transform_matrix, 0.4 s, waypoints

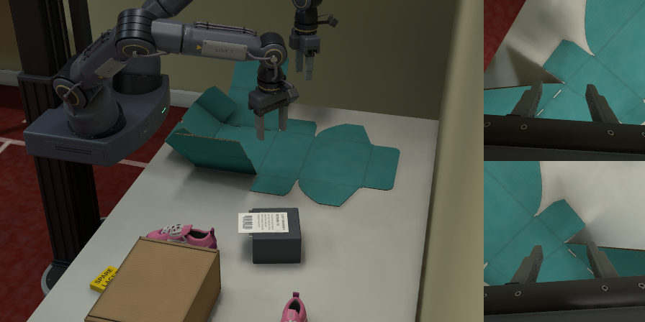R 585 -197 183, -1 7 -100, -60 -80 -5, 60. L 588 177 178, -1 -7 -100, 56 -82 5, 60. Base. Camera 961 -1693 1046, -25 81 -53, 96 28 -2
right matrix: 0.800 -0.599 -0.012 0.585 -0.598 -0.799 0.066 -0.197 -0.049 -0.046 -0.998 0.183; gripper: 0.060
left matrix: 0.826 0.563 -0.008 0.588 0.562 -0.824 -0.070 0.177 -0.046 0.054 -0.997 0.178; gripper: 0.060
base: 0.000 0.000 0.000

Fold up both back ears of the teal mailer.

right matrix: 1.000 -0.028 0.000 0.605 -0.028 -0.998 0.060 -0.196 -0.002 -0.060 -0.998 0.088
left matrix: 1.000 0.024 -0.001 0.605 0.024 -0.998 -0.058 0.171 -0.002 0.058 -0.998 0.083
base: 0.000 0.001 0.000
